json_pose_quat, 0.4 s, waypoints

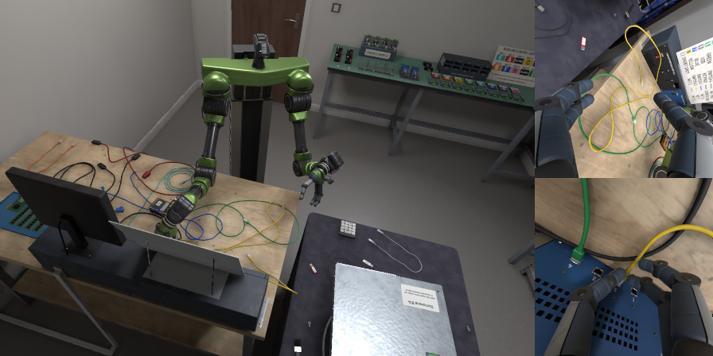R 714 -507 899, 23 -12 -97, -21 96 -17, 8, tips 0 -6 146, 12 28 146, -12 11 146. L 644 136 1054, 61 -47 -63, 11 -74 66, 84, tips 0 51 145, 12 -50 147, -12 -50 147. Base. Camera 1496 -328 2107, -68 21 -70, 21 97 8
{"right": {"position": [0.714, -0.507, 0.899], "rotation": [0.106, -0.117, 0.985, -0.072], "gripper": 0.008, "thumb": [0.000, -0.006, 0.146], "index": [0.012, 0.028, 0.146], "middle": [-0.012, 0.011, 0.146]}, "left": {"position": [0.644, 0.136, 1.054], "rotation": [0.317, 0.889, 0.165, 0.287], "gripper": 0.084, "thumb": [0.000, 0.051, 0.145], "index": [0.012, -0.050, 0.147], "middle": [-0.012, -0.050, 0.147]}, "base": [0.000, 0.000, 0.000]}

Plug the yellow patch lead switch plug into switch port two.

{"right": {"position": [0.712, -0.506, 0.893], "rotation": [0.104, -0.119, 0.985, -0.069], "gripper": 0.000, "thumb": [0.000, 0.005, 0.142], "middle": [-0.012, -0.010, 0.135]}, "left": {"position": [0.645, 0.136, 1.054], "rotation": [0.317, 0.889, 0.165, 0.286]}}
